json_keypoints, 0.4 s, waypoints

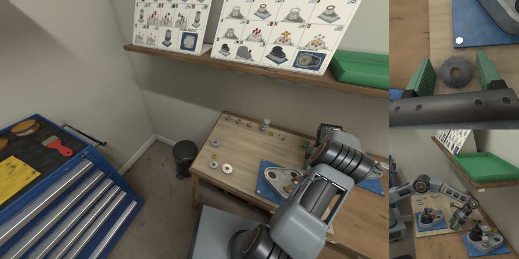R 447 -280 836, -70 7 -71, 10 99 -1, 65. Base. Camera 17 189 1408, 67 19 -72, 28 -96 0
{"arm": {"points": [531.1, -288.3, 921.8, 442.9, -322.2, 836.5, 451.8, -237.7, 836.0]}, "base": [0.0, 0.0, 0.000]}

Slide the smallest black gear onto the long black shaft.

{"arm": {"points": [531.1, -288.5, 922.3, 445.6, -298.1, 836.8, 449.4, -262.1, 836.6]}, "base": [-0.1, 0.0, -0.001]}
